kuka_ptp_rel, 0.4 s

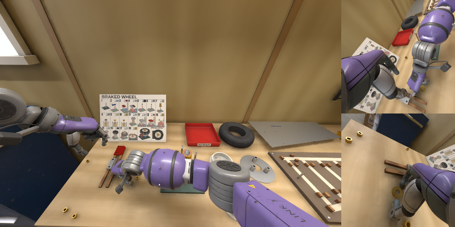R joints 79 -4 -89 72 45 -48 21, 435 228 817, 0 0 -100, 47 88 0, 25, tips 16 19 107, 16 74 107, 6 44 74, -10 40 66. L joints 145 85 -119 122 101 -55 -10, 417 266 1067, 0 -1 -100, -71 71 0, 27, tips 15 -18 124, 15 -76 125, 7 -44 74, -10 -40 66. Torso joints 464. Base. Head 1 33. Camera 160 2 1372, 84 2 -54, 2 -100 0

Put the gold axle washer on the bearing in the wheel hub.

R: PTP_REL {A1 -0.08, A2 -0.12, A3 -0.01, A4 -0.26, A5 0.00, A6 0.11, A7 -0.10}
R: GRIP(21.2)
R: SET_thumb({thumb_x 0.9, thumb_y 3.5, thumb_z -0.2})
R: SET_index({index_x 0.6, index_y -3.7, index_z 0.3})
L: PTP_REL {A1 -0.02, A2 0.00, A3 -0.01, A4 -0.07, A5 0.05, A6 0.01, A7 -0.08}
L: GRIP(26.3)
